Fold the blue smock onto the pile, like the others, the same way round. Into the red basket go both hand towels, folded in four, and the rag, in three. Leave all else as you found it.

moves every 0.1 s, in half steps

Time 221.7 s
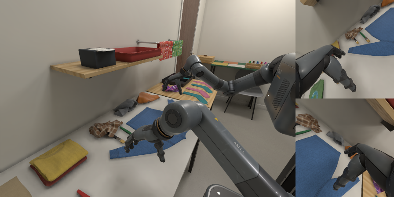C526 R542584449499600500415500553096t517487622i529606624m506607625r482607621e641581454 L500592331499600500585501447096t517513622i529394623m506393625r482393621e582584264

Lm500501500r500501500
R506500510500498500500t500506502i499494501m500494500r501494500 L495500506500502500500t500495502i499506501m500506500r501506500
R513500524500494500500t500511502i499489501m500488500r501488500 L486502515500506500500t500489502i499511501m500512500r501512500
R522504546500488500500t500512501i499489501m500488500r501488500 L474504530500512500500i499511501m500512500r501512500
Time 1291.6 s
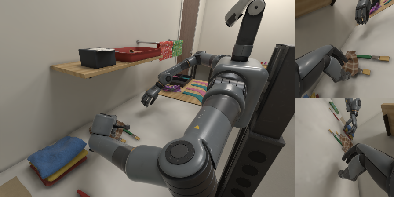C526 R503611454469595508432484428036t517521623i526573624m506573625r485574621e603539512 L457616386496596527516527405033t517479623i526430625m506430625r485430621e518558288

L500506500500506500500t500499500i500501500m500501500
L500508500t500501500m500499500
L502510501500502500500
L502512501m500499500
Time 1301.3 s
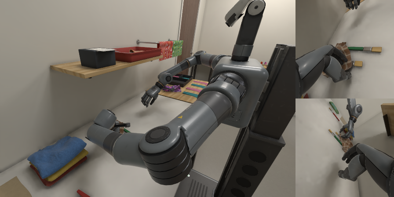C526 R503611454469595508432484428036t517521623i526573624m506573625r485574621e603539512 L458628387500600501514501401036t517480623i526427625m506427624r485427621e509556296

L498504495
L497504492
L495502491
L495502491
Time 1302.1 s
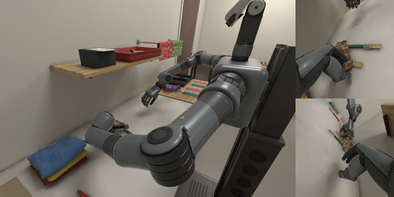C526 R503611454469595508432484428036t517521623i526573624m506573625r485574621e603539512 L457628384500600502514502401037t517480623i526427625m506427624r485427621e510555295

L494506490
L495508491
L495510491i500501500
L495510488
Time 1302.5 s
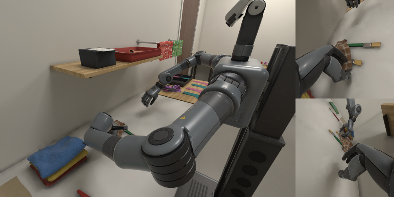C526 R503611454469595508432484428036t517521623i526573624m506573625r485574621e603539512 L456628382500600502514502401037t517480623i526426625m506427624r485427621e510556294

L495508488
L495506487i500502500
L495506487
L495504488
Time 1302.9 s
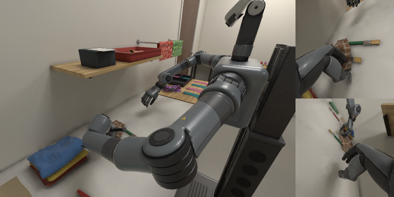C526 R503611454469595508432484428036t517521623i526573624m506573625r485574621e603539512 L455629380501600502514501401036t517480623i526428625m506427624r485427621e511555293

hold
hold
Li500499500
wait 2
L500502500502500501500
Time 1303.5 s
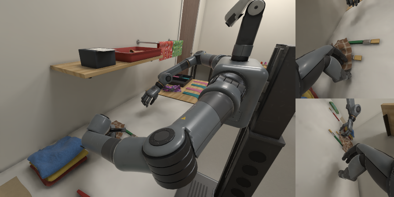C526 R503611454469595508432484428036t517521623i526573624m506573625r485574621e603539512 L455629379501600501514501401036t517480623i526427625m506427624r485427621e511555293

L499504497504500500500
L500506496504500500500
L499506497504500500500
hold
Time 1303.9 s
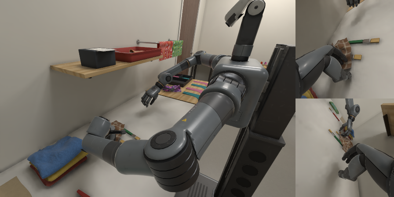C526 R503611454469595508432484428036t517521623i526573624m506573625r485574621e603539512 L455630379500600504514504401036t517480623i526427625m506427624r485427621e512557293

hold
hold
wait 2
L500502500
L500506500
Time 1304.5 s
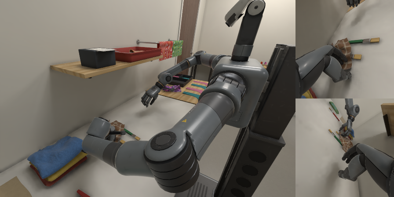C526 R503611454469595508432484428036t517521623i526573624m506573625r485574621e603539512 L454630379501600505514504401036t517480623i526427625m506427624r485427621e512557293

L502508501
L503508499
Lt500499500
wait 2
L500508500500500500500
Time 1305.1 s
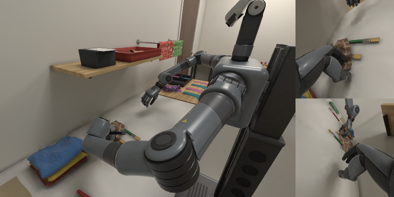C526 R503611454469595508432484428036t517521623i526573624m506573625r485574621e603539512 L455631379500600504514504401036t516480623i526427625m506427624r485427621e512557293

L500508500497500501500
L502508501495500502500
Lt500499501
L500508500497500501500
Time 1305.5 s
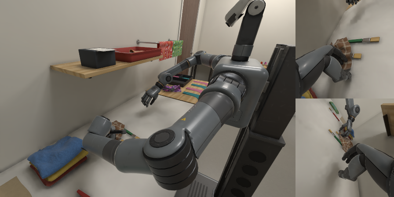C526 R503611454469595508432484428036t517521623i526573624m506573625r485574621e603539512 L455631379499600501514501401036t517480624i526427625m506427624r485427621e511556293

hold
hold
hold
L501508498498500499500i500499500
L501508498496500498500
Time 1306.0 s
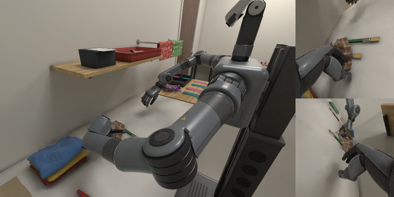C526 R503611454469595508432484428036t517521623i526573624m506573625r485574621e603539512 L455631379499600500514500401036t517479624i526427625m506427624r485427621e511556294

L500508500t500499499
hold
L501508498
Lt500501500
hold
Lm500500501
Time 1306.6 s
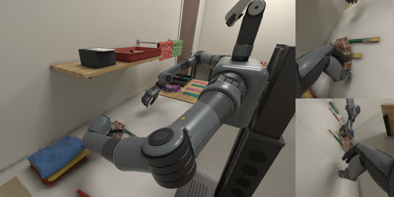C526 R503611454469595508432484428036t517521623i526573624m506573625r485574621e603539512 L455631379500600500514500401035t517479623i526428624m506427624r485427621e510556294

Li500498501
Lt500495500i500503500m500504500r501506500
Li500504500m500505500
Li500505500m500505500r501506500
Lt500496500m500505500r501506500
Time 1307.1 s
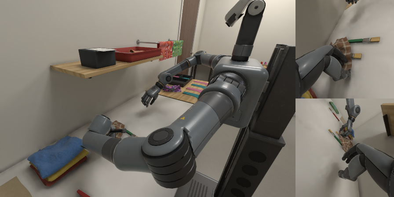C526 R503611454469595508432484428036t517521623i526573624m506573625r485574621e603539512 L455631379500600500514500401026t517474623i526431624m506432624r486433621e510556294

Lt500496500i500504500m500505500r501506500
Li500504500m500505500r501506500
Lt500496500i500504500m500505500r501506499
Lt500496500i500504500m500505500r501506499
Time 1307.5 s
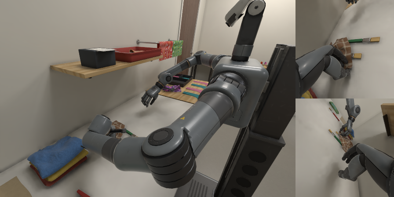C526 R503611454469595508432484428036t517521623i526573624m506573625r485574621e603539512 L455631379500600500514500401017t517470624i525436624m506438624r486441621e510556294

L502510496t500496500i500504500m500505500r501506500
Lt500496500i500504500m500505500
Lt500495500i500504500m500505500r500505500
L501508498t500495500i500504500m500505500r501506500
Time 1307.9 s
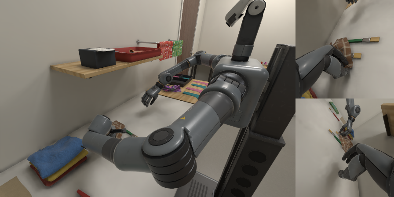C526 R503611454469595508432484428036t517521623i526573624m506573625r485574621e603539512 L455631379500600499514499401008t517467624i525440624m506444624r487447621e510556294

Lt500494500i500504500m500505500
Lt500494499i500504500m500505500r500504500
Lt500493499i500504500m500505500
Lt500493499i500504500m500505500
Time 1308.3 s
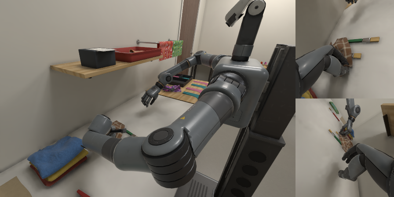C526 R503611454469595508432484428036t517521623i526573624m506573625r485574621e603539512 L455631379500600499514499401000t516462624i524445624m506450625r487452621e510556294

Li500504500
Lt500498499i500505500m500500499
L500508496498500499500i500505499m500500499
Li499506499
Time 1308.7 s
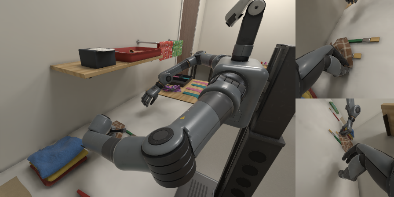C526 R503611454469595508432484428036t517521623i526573624m506573625r485574621e603539512 L455631379500600499514499401000t516464624i524448625m506450625r487452621e510556294

L499508497t502481494i499508497m500506498
Lt505466485i499516492m500510495
Lt507456476i498522487m500513493
hold
Lm500513493
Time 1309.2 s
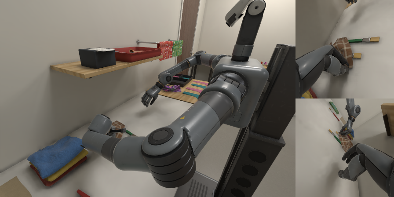C526 R503611454469595508432484428036t517521623i526573624m506573625r485574621e603539512 L455631379500600499514499401000t516459623i524448625m506451625r487452621e510556294

hold
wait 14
L500502500502500501500
L500494500504502502500
L498482504508502502500
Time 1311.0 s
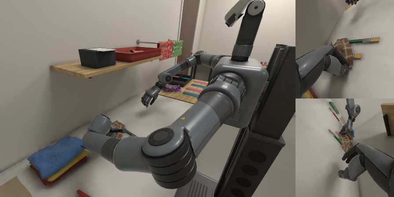C526 R503611454469595508432484428036t517521623i526573624m506573625r485574621e603539512 L455630379499600501513501401000t516459623i524448625m506451625r487452621e511555294

L497472505511500501500
L497468505513498502500
L496468507513498502500
L496468507513496502500
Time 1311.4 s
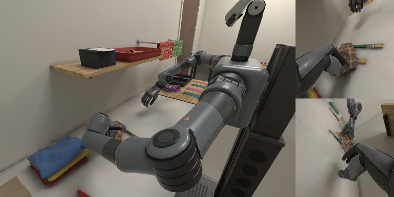C526 R503611454469595508432484428036t517521623i526573624m506573625r485574621e603539512 L454623381498600510514510402000t516459623i524448625m506451625r487452621e512554292

L496468509514494503500
L496470509513494504500i498524487
L493470510513492504500
L493470510514492503500
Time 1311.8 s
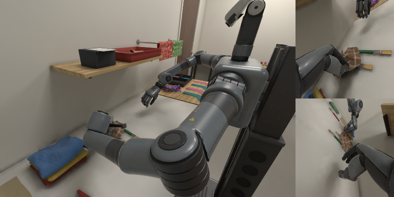C526 R503611454469595508432484428036t517521623i526573624m506573625r485574621e603539512 L452616384495598520519520404000t516458623i524448625m506452624r487452621e515553290

L493470510514494503500
L493472510512494504500
L492472512512494504500
L493472514514494503500
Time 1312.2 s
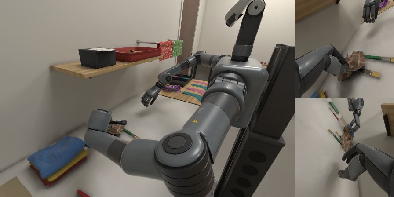C526 R503611454469595508432484428036t517521623i526573624m506573625r485574621e603539512 L451610386492595529523530407000t516458623i524448625m506452624r487452621e516554288

L491474513514492503500
L489474513512492504500
L490474515512494504500
L494480513510496503500
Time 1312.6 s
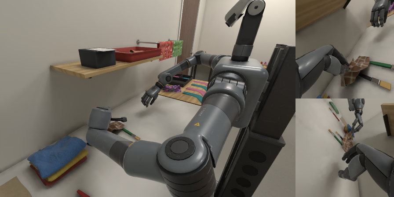C526 R503611454469595508432484428036t517521623i526573624m506573625r485574621e603539512 L449604390488592537526538411000t516458623i524448625m506452624r487452621e517555288

L494486508508496502500
L496492504
hold
hold
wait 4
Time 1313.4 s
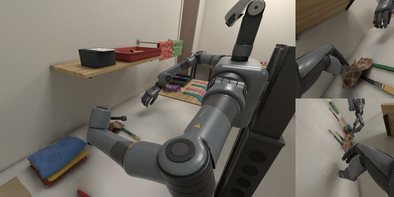C526 R503611454469595508432484428036t517521623i526573624m506573625r485574621e603539512 L448603391487591539527541413000t516458623i524448625m506452624r487452621e518557288

hold
R489502495t500501500m500499499r500498500
R477504489501500498500t500506500i500497500m500497499
R464506482500500496500t500502500i500499500m500499500
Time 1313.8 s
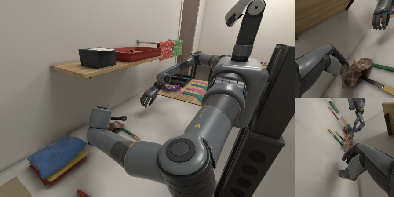C526 R500612453470595508432485428031t517524623i526572624m506571624r485572621e600540511 L448603391487591539527541413000t516458623i524448625m506452624r487452621e518557288

R452508479500500496500t500507499i500496500m500498500
R448510474500498496500t500498500i500500501m500501500
R450510475
R449510477501500498500t500496501i500501500
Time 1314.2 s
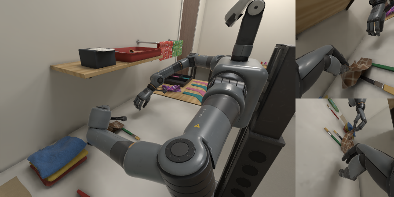C526 R489614447473596508432487428031t517523623i526571625m506571624r485572621e589543507 L448603391487591539527541413000t516458623i524448625m506452624r487452621e518557288

R449510477502500496500
R449510477500498496500
R449510477500498496500
R449512477
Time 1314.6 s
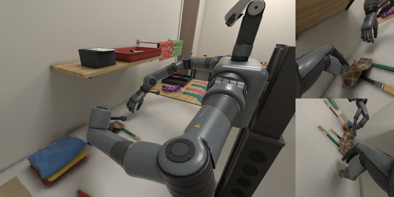C526 R478616442476597508433490427033t517522624i526571625m506572624r485572621e578547501 L448603391487591539527541413000t516458623i524448625m506452624r487452621e518557288

R449512477501500498500
R448512479500500496500
R448510479500500496500
R448510479502500496500
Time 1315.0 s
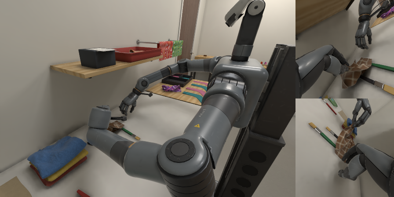C526 R467619437480598508433492427033t517522624i526571625m506572624r485572621e568552493 L448603391487591539527541413000t516458623i524448625m506452624r487452621e518557288

R449510477502500496500
R449510477500500496500
R448512479500500496500
R452518481500498496500
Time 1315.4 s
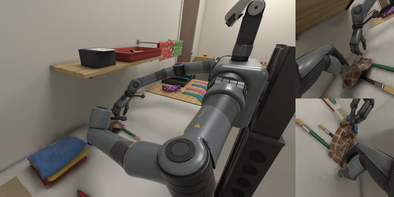C526 R456621433484598508433495426033t517522624i526571625m506572624r485572621e558556481 L448603391487591539527541413000t516458623i524448625m506452624r487452621e518557288

R457524483502498496500
R472528489502500496500
R487526494
R496516498
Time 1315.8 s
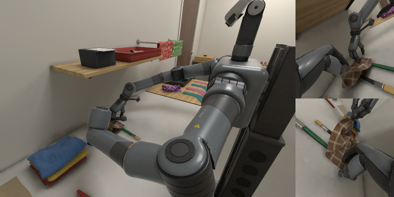C526 R451627430486599508433497426033t517522624i526571625m506572624r485572621e553561470 L448603390487591539527541413000t516458623i524448625m506452624r487452621e518557288

L502498501
hold
hold
R499504502
R499508502
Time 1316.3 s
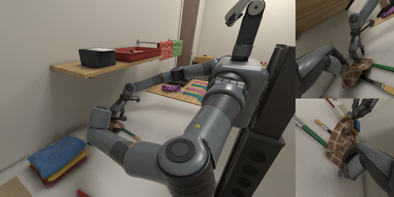C526 R450628431486599509433497426033t517522624i526571625m506572624r485572621e553561469 L448603390487591539527541413000t516458623i524448625m506452624r487452621e518556288

R498512499
R499510497
R499506497
R500502500
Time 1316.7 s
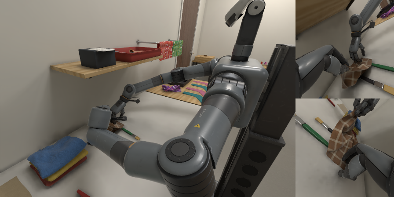C526 R450629430486599509433497426033t517522624i526571625m506572624r485572621e553563468 L448603390487591539527541413000t516458623i524448625m506452624r487452621e518556288

hold
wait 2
R500504500i500501500
R499506502
Rt500501500
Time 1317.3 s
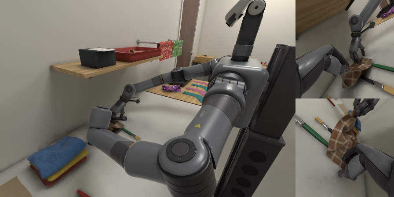C526 R450629430486599509433497426033t517522624i526571625m506572624r485572621e553563467 L448602390487591539527541413000t516458623i524448625m506452624r487452621e518556288

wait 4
R500500500
R498496499501500498500
R494494495
R494496490
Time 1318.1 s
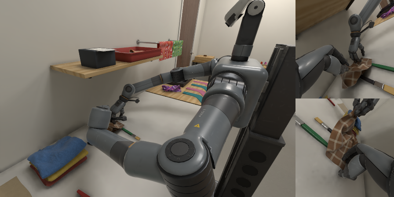C526 R449629430487599509433498426033t517522624i526572625m506572624r485572621e552562466 L448603391487591539527541413000t516458623i524448625m506452624r487452621e518557288

R496502494
R497504496
R498504499
hold
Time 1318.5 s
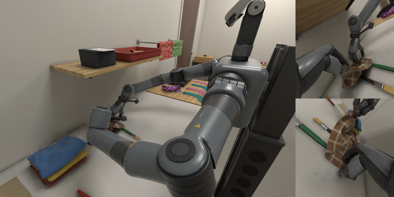C526 R449629429487599509433498426033t517522624i526572625m506572624r485572621e552563464 L448603390487591539527541413000t516458623i524448625m506452624r487452621e518556288

R502502501
hold
hold
R499504502
R499506502i500499500
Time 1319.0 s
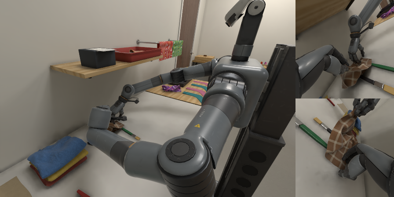C526 R449629429486599509433497426033t517522624i526572625m506572624r485572621e552563465 L448602390487591539527541413000t516458623i524448625m506452624r487452621e518556288

hold
R500506500501500498500t500499500
hold
hold
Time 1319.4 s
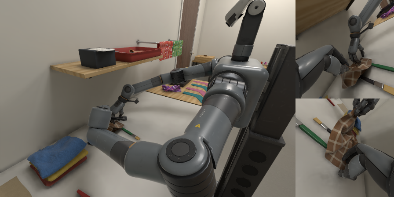C526 R449629429487599509433497426033t517522624i526571624m506572624r485572621e551563464 L448602390487591539527541413000t516458623i524448625m506452624r487452621e518556288

hold
R501508503500500500500t500505500i500496500m500496500r500495500
R501508503499500502500
Ri500496500m500496500r500495500
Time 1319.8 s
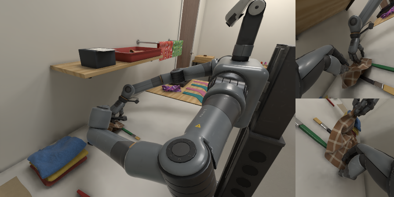C526 R449629429486599508433496426028t517524624i525568624m506568624r486568621e552563464 L448602390487591539527541413000t516458623i524448625m506452624r487452621e518557288

R500506500t500506500i500496500m500496500r500495500
Ri500496500m500496500r500495500
R500506500497500501500t500506499i500496500m500496500r500495500
Rt501506499i500496500m500496500r500495500
